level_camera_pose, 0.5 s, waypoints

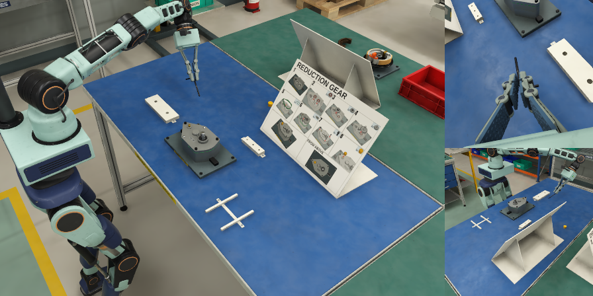R -123 944 1475, 18 78 -60, -96 0 -29, 5. Base. Camera 1057, -1 67 74, 100 1 0
R469736619518578440404500471005 B500500500

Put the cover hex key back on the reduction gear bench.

R475742632558566453437501423000
